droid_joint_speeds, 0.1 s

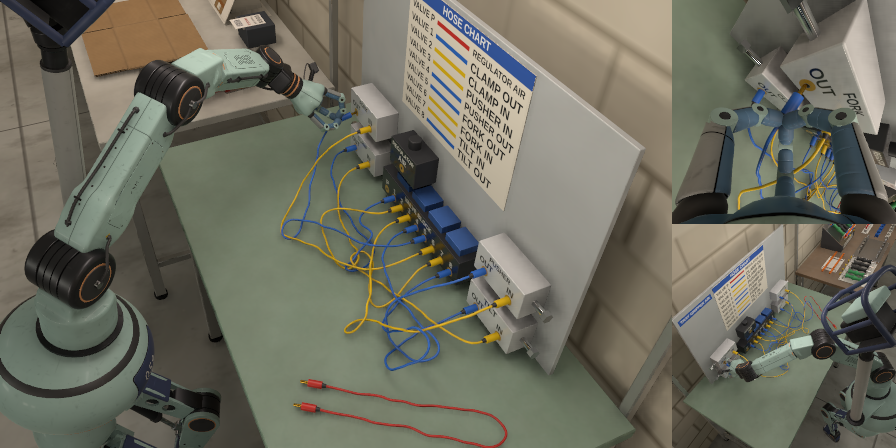R joints -60 43 68 117 -48 -33, 474 567 144, 72 11 -69, 47 -80 37, 1, tips 0 -9 133, 6 3 130, -7 7 135. Torso joints 221. Base. Camera 447 -811 1105, 1 72 -70, 100 -2 0

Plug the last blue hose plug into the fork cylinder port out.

[-0.02, 0.03, -0.07, -0.03, -0.07, 0.02, 1.00, 0.000, 0.000, 0.000, 0.000, 0.000, 0.000, 0.000, 0.000, 0.000, 0.000, 0.000, 0.000, 0.00]
